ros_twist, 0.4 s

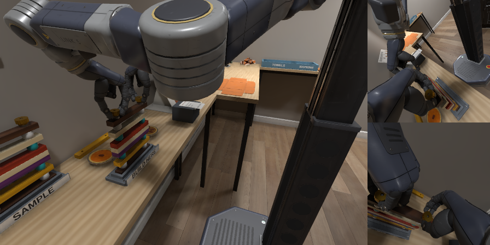R 460 196 213, 0 0 -100, 99 -14 0, 19, tips 15 30 124, 24 64 125, 6 64 126, -10 42 56, -22 41 51. L 459 316 212, 0 -1 -100, 29 96 -1, 18, tips 16 -29 124, 24 -61 125, 6 -63 125, -10 -43 56, -22 -42 51. Base. Camera 131 684 412, 31 -84 -44, -94 -35 2

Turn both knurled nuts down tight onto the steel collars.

right_twist: {linear: {x: 0.000, y: 0.000, z: 0.001}, angular: {x: 0.00, y: 0.01, z: -0.01}}
right_gripper: {position: 0.004}
right_thumb: {thumb_x: 0.000, thumb_y: 0.000, thumb_z: 0.000}
right_index: {index_x: 0.000, index_y: 0.000, index_z: 0.000}
right_middle: {middle_x: 0.000, middle_y: 0.000, middle_z: 0.000}
right_ring: {ring_x: -0.002, ring_y: 0.002, ring_z: -0.002}
right_little: {little_x: 0.000, little_y: 0.000, little_z: 0.000}
left_twist: {linear: {x: -0.001, y: -0.001, z: 0.001}, angular: {x: 0.00, y: 0.00, z: -0.01}}
left_gripper: {position: 0.003}
left_thumb: {thumb_x: -0.003, thumb_y: 0.007, thumb_z: 0.003}
left_index: {index_x: 0.000, index_y: -0.003, index_z: 0.000}
left_middle: {middle_x: 0.001, middle_y: -0.006, middle_z: 0.004}
left_ring: {ring_x: 0.000, ring_y: 0.000, ring_z: 0.000}
left_little: {little_x: 0.000, little_y: 0.000, little_z: 0.000}
cmd_vel: {linear: {x: 0.000, y: 0.000}, angular: {z: 0.000}}
